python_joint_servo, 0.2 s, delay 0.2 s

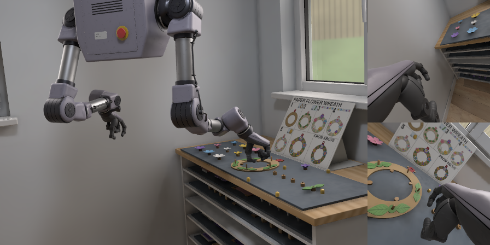R joints -19 4 96 -29 -54 60, 345 -361 60, 0 0 -100, 70 -71 0, 15, tips 15 25 109, 23 67 109, 5 43 74, -11 40 66, -27 38 59. L joints -31 1 126 -6 -58 11, 305 290 154, 0 0 -100, -99 -15 0, 33, tips 15 -14 111, 24 -79 112, 5 -44 74, -11 -40 66, -27 -38 59. Torso joints 654. Base. Camera -1310 -872 519, 88 45 -16, 44 -90 -7
right.servo_j([-0.326, 0.061, 1.667, -0.506, -0.935, 1.043])
right.gripper.move(0.015)
right.move_thumb(0.015, 0.025, 0.109)
right.move_index(0.023, 0.067, 0.109)
right.move_middle(0.005, 0.043, 0.074)
right.move_ring(-0.011, 0.040, 0.066)
right.move_little(-0.027, 0.038, 0.059)
left.servo_j([-0.541, 0.021, 2.196, -0.097, -1.015, 0.189])
left.gripper.move(0.033)
left.move_thumb(0.015, -0.014, 0.111)
left.move_index(0.024, -0.079, 0.112)
left.move_middle(0.005, -0.044, 0.074)
left.move_ring(-0.011, -0.040, 0.066)
left.move_little(-0.027, -0.038, 0.059)
torso.move(0.654)
base.move(0.000, 0.000, 0.000)

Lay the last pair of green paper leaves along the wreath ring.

right.servo_j([-0.342, 0.125, 1.654, -0.535, -1.087, 1.343])
right.move_index(0.023, 0.067, 0.110)
right.move_middle(0.005, 0.043, 0.073)
right.move_ring(-0.012, 0.041, 0.065)
left.servo_j([-0.542, 0.020, 2.196, -0.098, -1.015, 0.188])
left.move_index(0.023, -0.079, 0.112)
left.move_middle(0.005, -0.044, 0.075)
